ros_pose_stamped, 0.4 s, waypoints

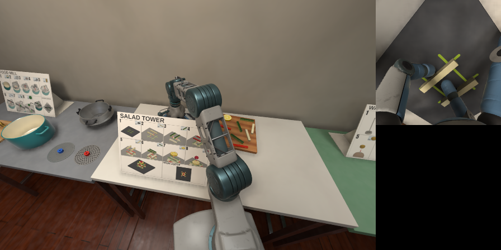R 665 146 29, 0 0 -100, 96 -30 0, 23, tips 0 -21 157, 124 0 138, 0 21 157, -124 0 138. Base. Camera 21 154 669, 70 -8 -71, -12 -99 0
pose: {position: {x: 0.6649, y: 0.1460, z: 0.0287}, orientation: {x: 0.805, y: 0.594, z: -0.001, w: 0.001}}
gripper: {position: 0.0227}
thumb: {thumb_x: 0.0000, thumb_y: -0.0211, thumb_z: 0.1572}
index: {index_x: 0.1237, index_y: 0.0000, index_z: 0.1384}
middle: {middle_x: 0.0000, middle_y: 0.0207, middle_z: 0.1573}
ring: {ring_x: -0.1235, ring_y: 0.0000, ring_z: 0.1385}
base: {forward: 0.0000, left: 0.0000, turn_left: 0.000}

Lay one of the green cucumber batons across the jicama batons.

pose: {position: {x: 0.6619, y: 0.1245, z: 0.0724}, orientation: {x: 0.808, y: 0.590, z: 0.000, w: 0.001}}
gripper: {position: 0.0900}
thumb: {thumb_x: 0.0000, thumb_y: -0.0565, thumb_z: 0.1574}
index: {index_x: 0.1240, index_y: 0.0000, index_z: 0.1381}
middle: {middle_x: 0.0000, middle_y: 0.0575, middle_z: 0.1574}
ring: {ring_x: -0.1238, ring_y: 0.0000, ring_z: 0.1381}
base: {forward: 0.0001, left: 0.0000, turn_left: -0.001}
